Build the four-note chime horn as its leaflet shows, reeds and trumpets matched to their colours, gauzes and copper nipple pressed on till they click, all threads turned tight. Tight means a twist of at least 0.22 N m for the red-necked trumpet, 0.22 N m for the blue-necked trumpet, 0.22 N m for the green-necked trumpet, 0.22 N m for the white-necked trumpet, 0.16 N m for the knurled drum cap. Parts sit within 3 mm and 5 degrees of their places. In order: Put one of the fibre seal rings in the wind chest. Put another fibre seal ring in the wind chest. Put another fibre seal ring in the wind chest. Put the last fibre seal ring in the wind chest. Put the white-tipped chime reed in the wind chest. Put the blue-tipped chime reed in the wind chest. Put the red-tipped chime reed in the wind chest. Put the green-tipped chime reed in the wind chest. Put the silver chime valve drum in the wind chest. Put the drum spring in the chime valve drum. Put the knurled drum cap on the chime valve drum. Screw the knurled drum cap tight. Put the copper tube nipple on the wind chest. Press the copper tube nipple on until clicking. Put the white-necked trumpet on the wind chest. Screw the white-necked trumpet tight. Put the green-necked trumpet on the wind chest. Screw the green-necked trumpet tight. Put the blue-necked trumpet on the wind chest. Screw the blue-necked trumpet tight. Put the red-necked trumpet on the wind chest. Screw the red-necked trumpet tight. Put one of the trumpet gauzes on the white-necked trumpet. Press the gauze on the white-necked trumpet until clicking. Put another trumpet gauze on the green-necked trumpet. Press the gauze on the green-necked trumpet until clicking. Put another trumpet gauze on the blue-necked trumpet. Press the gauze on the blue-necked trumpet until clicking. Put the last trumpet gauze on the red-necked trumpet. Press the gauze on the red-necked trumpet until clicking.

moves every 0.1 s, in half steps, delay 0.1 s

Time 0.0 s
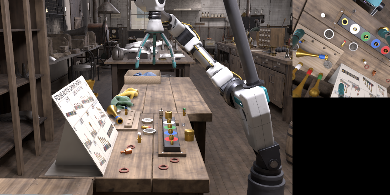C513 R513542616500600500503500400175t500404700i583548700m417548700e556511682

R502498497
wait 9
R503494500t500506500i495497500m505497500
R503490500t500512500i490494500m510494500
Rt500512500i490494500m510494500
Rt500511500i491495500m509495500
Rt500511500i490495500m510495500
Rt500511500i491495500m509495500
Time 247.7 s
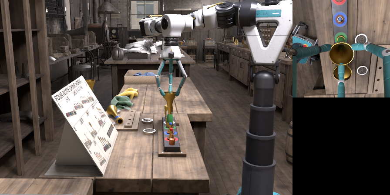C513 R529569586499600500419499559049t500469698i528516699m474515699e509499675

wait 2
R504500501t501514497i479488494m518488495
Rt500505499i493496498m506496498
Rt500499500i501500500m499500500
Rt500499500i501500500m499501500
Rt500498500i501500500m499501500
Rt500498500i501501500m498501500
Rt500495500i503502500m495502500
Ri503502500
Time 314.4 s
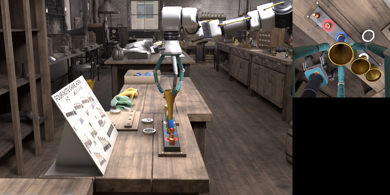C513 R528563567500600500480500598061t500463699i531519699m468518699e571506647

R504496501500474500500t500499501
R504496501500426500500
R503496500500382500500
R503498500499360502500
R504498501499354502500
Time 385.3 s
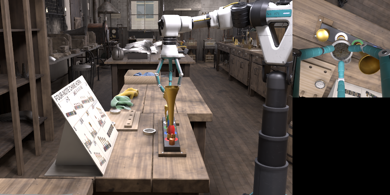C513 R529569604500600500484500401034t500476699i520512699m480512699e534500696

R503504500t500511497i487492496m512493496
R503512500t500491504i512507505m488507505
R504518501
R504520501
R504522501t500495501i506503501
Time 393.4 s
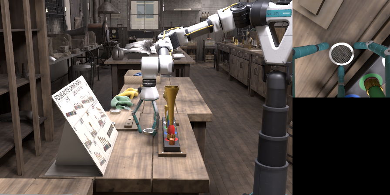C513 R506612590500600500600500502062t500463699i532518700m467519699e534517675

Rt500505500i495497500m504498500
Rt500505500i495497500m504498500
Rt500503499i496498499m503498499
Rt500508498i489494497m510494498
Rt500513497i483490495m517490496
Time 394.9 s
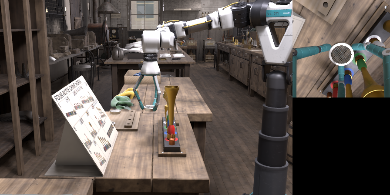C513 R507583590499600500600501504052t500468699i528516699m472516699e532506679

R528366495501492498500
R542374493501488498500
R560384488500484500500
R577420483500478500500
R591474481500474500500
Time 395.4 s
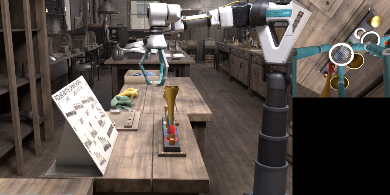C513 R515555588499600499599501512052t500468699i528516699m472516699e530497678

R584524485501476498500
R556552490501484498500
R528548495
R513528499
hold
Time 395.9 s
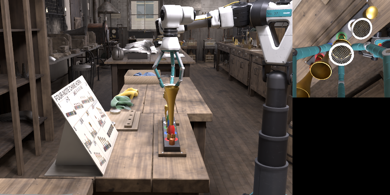C513 R528561586500600500597500525052t500468699i528516699m472516699e530499677

hold
hold
R503502500
R501508498
R503516500
R503520500t500513497i483487495m518491495e501502506
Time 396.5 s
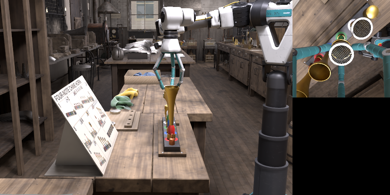C513 R528562586500600500597500525052t500468699i528516699m472516699e530500677

R504518501
R502514501
R502510501
R503508500
R503506500i482489495m516490496
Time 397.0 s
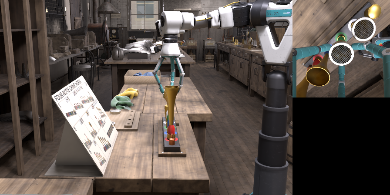C513 R528566586500600500597500525052t500468699i529516699m472517699e530501677

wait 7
Rt500507499i491494498m508495498
Rt500499500i500500501m500500501
Ri501500500m499500500
Rt500499500i501501500m499501500
Rt500498500i501501500m499501500
Rt500497500i502501500m498501500
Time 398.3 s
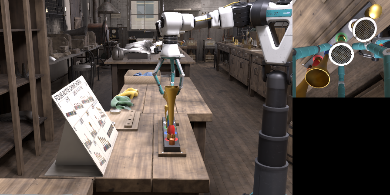C513 R528567585500600500597500525057t500466699i530517700m470518699e530501677

Rt500495500i504502500m496502500
R504498501
hold
hold
R503488500
R504470498t500500501
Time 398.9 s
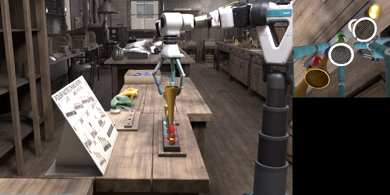C513 R528568586500600500597500525066t500461699i534519700m466520699e530501677

R504464498t500505501i495497500m505497500
R504472498t500510500i490494500m509494500
Rt500512500i489494500m510494500
Rt500502500i498499500m501499500
Rt500512497i485492495m515492496
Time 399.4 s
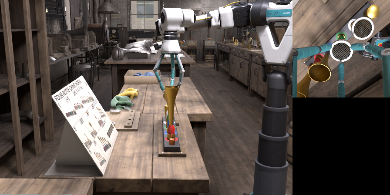C513 R528563585500600500597500525046t500470699i525514700m474515699e530500677

R504498501t500503500i497499500m502499500
Rt500504501i498499501m503498501
Rt500510497i487493496m513492496
R503502500t500501500i501500500m500500501
R503508500t500497501i504502501m496502501
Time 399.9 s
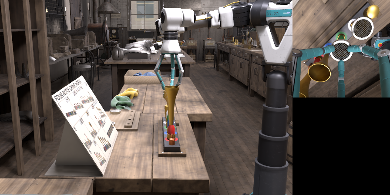C513 R528563585500600500597500525026t500480699i516509698m483510698e530500677

R503516500
R504518501
R504522501
R504530501i502501501m498501501
R503532500
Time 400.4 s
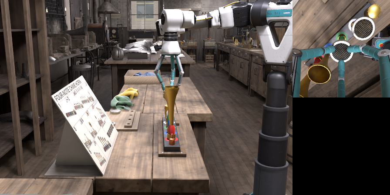C513 R528564585500600499597501525031t500477699i519511698m481511698e530500677

Rt500498501i503501502
Rm497501502
Rt500499501i502501502m498500502
Rt500503500i496498500m504497500
Rt500508498i491494498m510494498
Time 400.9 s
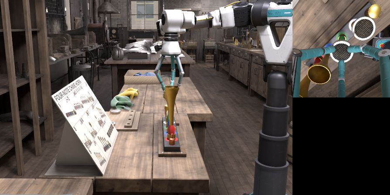C513 R528565585499600499597501525031t500478699i519511698m481511698e530501677

R503520502t500507498i492495498m508495498
R503500502t500502500i497498500m503497500
R502488504t500490502i509506503m494503502
R502486504t500482502i518511503m486508502
R505496503t500477501i518510501m482510501
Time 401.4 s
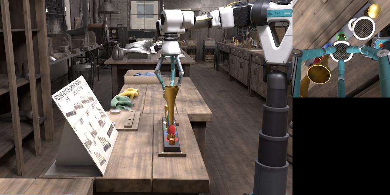C513 R528564585500600500597500525034t500476699i520512699m480512699e530501677

R506516502t500488500i511506500m488507500
R504524501t500496500m495503500
hold
R503504500t500501500
hold
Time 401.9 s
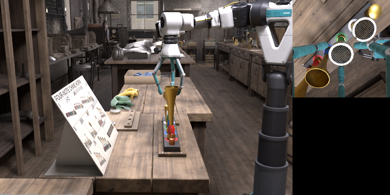C513 R528567586500600500597500525067t500460699i534519699m466520699e530502677

Rt500505500i496498500m504498500
hold
Rt500505500i496498500m504498500
Rt500505500i496498500m504498500
Rt500505500i496498500m504498500
Rt500499500i496497500m504497500
Rt500503499i496497499m504497499
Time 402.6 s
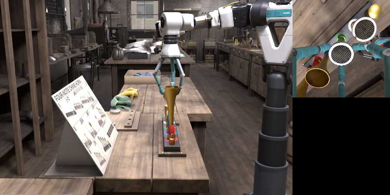C513 R528567586500600500597500525055t500466699i529516700m471517700e530502677

Rt500508498i490494498m509494498
Rt500513497i486492496m514492496
R503498500
R504496501
R504492501m513492497
R504490501
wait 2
Rt500505499i493496498m507496498
Rt500501500i500500501m501500500
Rt500499500i501500500m499500500
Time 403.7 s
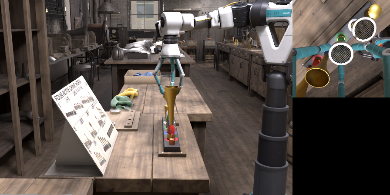C513 R528567586500600500597500525053t500467699i528516699m471517699e530501677

Rt500499500i501501500m499501500
Rt500498500i501501499m498501500
R503498500t500498500i502501500m498501500
Rt500496500i503502500m497502500
Rt500497500i504502500
Rm498501500
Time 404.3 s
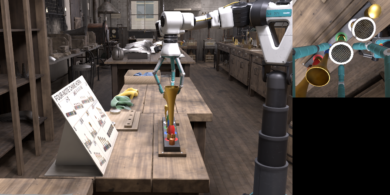C513 R528566585500600500597500525061t500463699i531518700m468518699e530501677

hold
R502486501t500498500i502501500m497501500
R502464501
R480450508500516500500m498501500
R446452521502544501500
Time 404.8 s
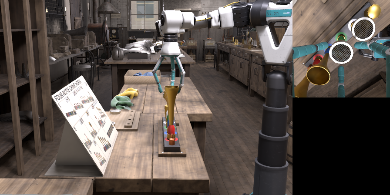C513 R528564586500600500597500525068t500460699i535520699m465520699e530500677

R412468531502568501500e500478522
R390488538501582498500t500499500
R384506541501588498500
R384518541500590500500
R386528540502588501500
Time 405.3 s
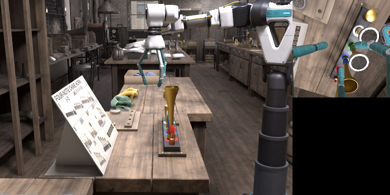C513 R510559592501600500598499478069t500459699i535521699m464520699e530497680

R389536540500586503500
R390544538500584503500
R393552538502582501500
R397558535502580501500
R403566534500576503500e498520464
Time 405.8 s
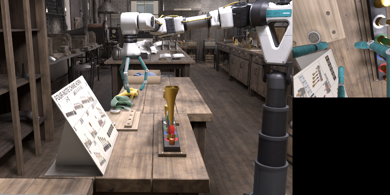C513 R484568600502600500563499423069t500459699i535521699m464520699e530500679

R411578533500570503500e500522461
R418586530500562503500
R433596526499552502500
R449602518500542503500
R468598514500528503500
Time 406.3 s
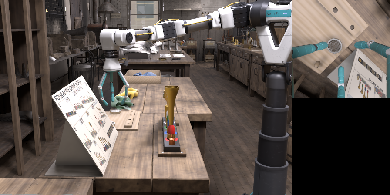C513 R464586607503600500516500401069t500459699i535521699m464520699e531505669

R484582506500516503500
R497556505
R502528501
hold
hold
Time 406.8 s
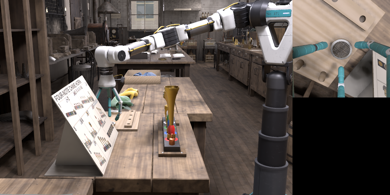C513 R459603609502600500503500400069t500459699i535521699m464520699e532512662

hold
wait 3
R507492500
hold
hold
hold
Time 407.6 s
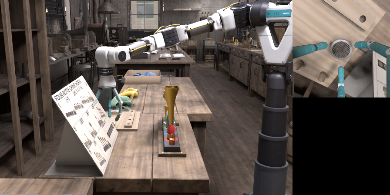C513 R459603609502600500503500400069t500459699i535521699m464520699e532512662

hold
R504512501499500502500
R504526501499500504500
R504536501
R504532501
R504520501
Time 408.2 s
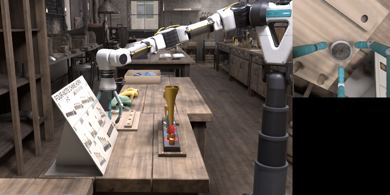C513 R459606608500600500503500400069t500459699i535521699m464520699e533514662

hold
R504498501
hold
hold
Rt500504500i496497500m504498500
hold
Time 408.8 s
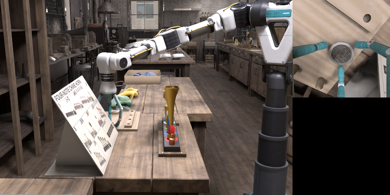C513 R459609609500600500503500400069t500459699i535520699m464520699e533515661

Rt500504500i496498500m504498500
Rt500504500i496498500m504498500
Rt500504500i496498500m504498500
Rt500504500i496498500m504498500
Rt500499500i499500500m504498500
Rt500503500i496497499m504498499
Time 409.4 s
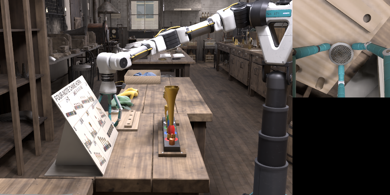C513 R459609609500600500503500400055t500465699i529517700m471517700e533515661

Rt500508498i489493497m510494497
Rt500514497i482490495m516491495
R504484501t500514497i482490495m516490496
R507460500m516490496
R515426496i482489495e490468525
R532400486e486458537
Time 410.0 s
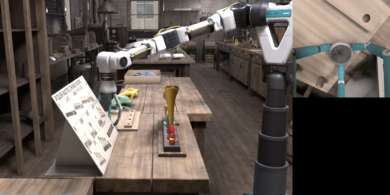C513 R459607608500600500503500400052t500467699i528517699m472516699e533515662

R550386474500498500500
R568388462
R579394453501496498500
R588402447
R592408445500496497500
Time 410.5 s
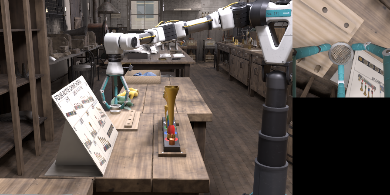C513 R469585602499600500504500400052t500467699i528516699m472516699e531506672

R598414444500496497500
R600418441501494498500e496478492
R604424439e496480485
R605428437500494500500i483488496m517491496e494480477
R608434436
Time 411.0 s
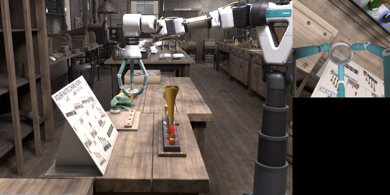C513 R490567590499600500508500400052t500467699i528516699m472516699e530501673

R609438435500494497500
R610444433501496498500
R611450431501494498500
R613460433
R599482442501496498500
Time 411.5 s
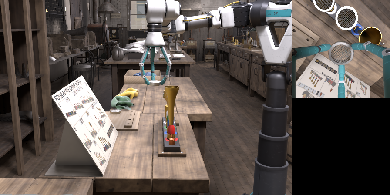C513 R514554575499600500511500401052t500467699i529516700m473516699e529499664

R573508458
R543520477i482489495m515490496e503508482
R520516489498498499500
R508506499
hold
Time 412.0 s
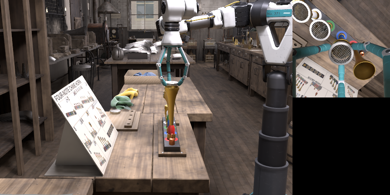C513 R528554567500600501513501401052t500467699i528516699m473516699e530500656

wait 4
R503498500
hold
hold
R503498500
hold
hold
R503502500
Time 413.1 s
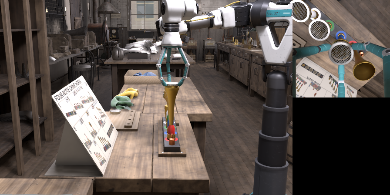C513 R528555567500600500514500401052t500467699i528516699m473516699e530500657

R501506498
R501514498
R501520498
R503520500
R502514501
